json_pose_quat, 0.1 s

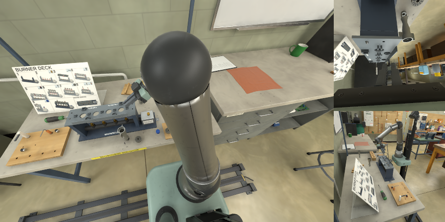R 402 252 217, -19 83 -52, -98 -22 0, 8. Base. Camera 5 135 635, 59 -12 -80, -20 -98 0
{"arm": {"position": [0.402, 0.252, 0.217], "rotation": [0.304, -0.682, 0.545, 0.382], "gripper": 0.008}, "base": [0.000, 0.000, 0.000]}

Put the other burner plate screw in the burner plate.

{"arm": {"position": [0.413, 0.232, 0.200], "rotation": [0.326, -0.671, 0.516, 0.422], "gripper": 0.000}}
